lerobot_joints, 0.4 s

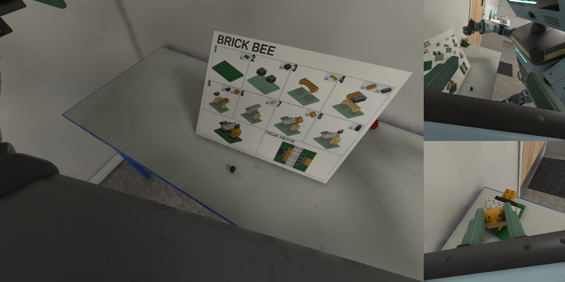R joints 100 81 -69 104 -151 91 91, 516 -647 159, 31 -78 -54, -93 -36 0, 30. L joints 65 52 16 105 -33 95 -36, 377 323 370, -13 -99 -7, -99 13 0, 110. Torso joints 314. Base. Camera 210 18 451, 52 14 -84, 26 -97 0
{"right_j1.pos": 100.1, "right_j2.pos": 80.8, "right_j3.pos": -68.7, "right_j4.pos": 104.3, "right_j5.pos": -151.0, "right_j6.pos": 90.9, "right_j7.pos": 91.5, "right_grip.pos": 28, "left_j1.pos": 65.4, "left_j2.pos": 51.9, "left_j3.pos": 16.0, "left_j4.pos": 105.4, "left_j5.pos": -32.5, "left_j6.pos": 95.0, "left_j7.pos": -36.1, "left_grip.pos": 100, "t1.pos": 314.3, "forward.pos": 0.0, "left.pos": 0.0, "turn_left.pos": 0.0}

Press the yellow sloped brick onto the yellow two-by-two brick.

{"right_j1.pos": 105.4, "right_j2.pos": 72.1, "right_j3.pos": -73.4, "right_j4.pos": 88.0, "right_j5.pos": -151.8, "right_j6.pos": 99.3, "right_j7.pos": 97.1, "right_grip.pos": 0, "left_j1.pos": 65.7, "left_j2.pos": 52.0, "left_j3.pos": 15.9, "left_j4.pos": 105.4, "left_j5.pos": -32.4, "left_j6.pos": 95.0, "left_j7.pos": -36.0, "left_grip.pos": 100, "t1.pos": 312.9, "forward.pos": -0.1, "left.pos": -0.2, "turn_left.pos": 0.0}
